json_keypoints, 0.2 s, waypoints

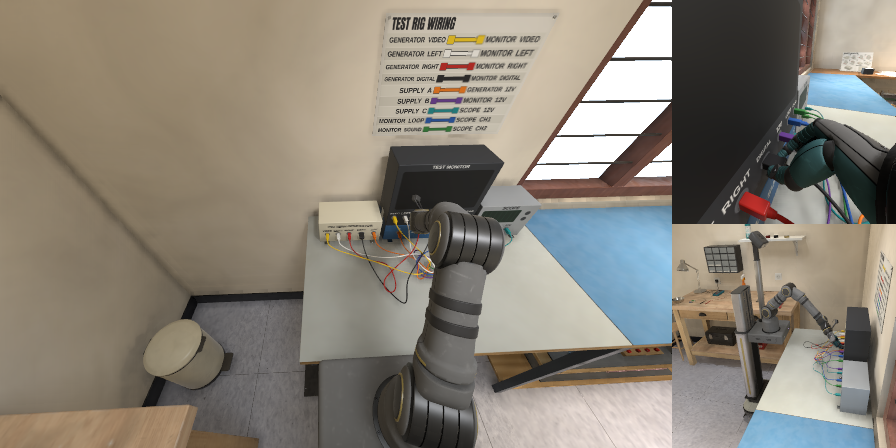R 612 -231 135, 70 -2 -72, -3 -100 0, 5, tips 14 28 104, 13 54 105, 6 38 52. Base. Head -3 45. Camera 22 153 718, 71 -4 -71, -5 -100 0
{"arm": {"points": [528.4, -227.8, 221.4, 612.5, -218.0, 135.4, 611.7, -243.1, 135.5], "thumb": [13.8, 28.4, 104.0], "index": [12.7, 54.0, 105.0], "middle": [5.8, 38.2, 52.4]}, "base": [0.0, 0.0, 0.000], "head": [-0.053, 0.784]}

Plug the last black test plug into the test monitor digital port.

{"arm": {"points": [528.6, -227.9, 220.9, 612.6, -220.5, 135.0, 612.0, -240.5, 135.0], "thumb": [12.8, 28.4, 104.0], "index": [12.7, 53.0, 105.0], "middle": [5.7, 37.7, 53.1]}, "base": [-0.3, 0.0, 0.000], "head": [-0.055, 0.784]}
